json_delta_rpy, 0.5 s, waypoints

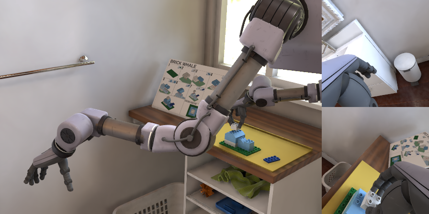R 280 -389 110, 0 0 -100, 91 -41 0, 26, tips 14 27 124, 22 68 125, 5 68 125, -12 42 56, -28 40 51. L 593 425 153, 0 0 -100, -100 0 0, 96, tips 15 12 123, 26 -105 124, 5 -106 125, -16 -106 122, -40 -102 103. Base. Camera -148 1189 758, 43 -84 -34, -89 -46 1

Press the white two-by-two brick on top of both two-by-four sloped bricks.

{"right": {"position": {"x": -0.3, "y": -0.9, "z": -8.0}, "rotation": {"roll": 1.5, "pitch": -1.5, "yaw": -0.1}, "grip": 0.12, "thumb": {"thumb_x": 3.7, "thumb_y": 30.0, "thumb_z": -11.6}, "index": {"index_x": -1.0, "index_y": -16.9, "index_z": -5.1}, "middle": {"middle_x": 0.0, "middle_y": -14.0, "middle_z": -5.7}, "ring": {"ring_x": 0.2, "ring_y": -0.8, "ring_z": 0.4}, "little": {"little_x": 0.3, "little_y": -0.3, "little_z": 0.8}}, "base": {"forward": 0.0, "left": 0.3, "turn_left": 0.0}}
